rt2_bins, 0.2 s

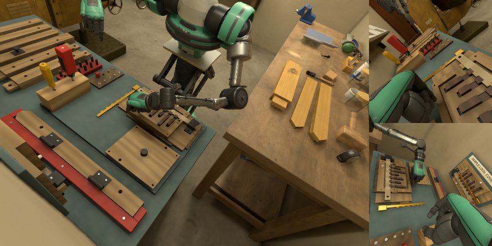R 417 -207 1070, 0 1 -100, 64 77 1, 9, tips 15 30 124, 16 64 126, 6 43 74, -10 40 66, -22 39 59. L 488 57 883, 1 -15 -99, 0 99 -15, 0, tips 21 -44 80, 18 -44 123, 6 -43 74, -10 -40 66, -23 -39 60. Base. Camera 907 410 1515, -61 -20 -77, -54 82 21

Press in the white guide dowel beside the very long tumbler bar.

0 128 128 128 128 128 128 232 128 128 128 128 128 128 128 128 128 128 128 128 128 128 128 128 128 125 128 128 128 255 128 128 128 129 129 128 128 128 128 128 128 128 128 128 128 128 128 128
